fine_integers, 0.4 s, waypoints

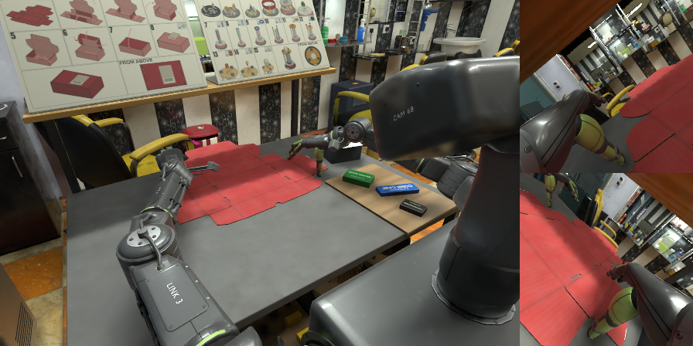R 661 -303 889, 28 12 -95, 88 37 30, 96, tips 15 -12 123, 21 106 124, 4 106 125, -13 107 122, -28 104 102. L 824 85 909, 61 -11 -78, -78 12 -62, 96, tips 15 12 123, 21 -106 124, 4 -106 125, -13 -107 122, -28 -104 102. Base. Camera -47 269 1366, 76 -43 -49, -50 -86 -3
66056,-30336,88914,16278,24607,3835,9600,1487,-1224,12299,2111,10565,12424,394,10633,12532,-1255,10668,12163,-2816,10436,10223,82399,8500,90900,-17092,19964,-7047,9600,1497,1191,12311,2109,-10569,12422,399,-10623,12529,-1253,-10688,12155,-2813,-10439,10221,0,0,0

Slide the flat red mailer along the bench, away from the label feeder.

66726,-29119,88229,16290,24619,3814,9296,1492,-1200,12307,2113,10562,12425,393,10631,12533,-1256,10666,12164,-2816,10434,10224,81575,7346,90157,-17132,19984,-7039,9600,1555,1325,12302,2108,-10566,12423,399,-10620,12530,-1253,-10689,12155,-2812,-10438,10221,7,-3,1
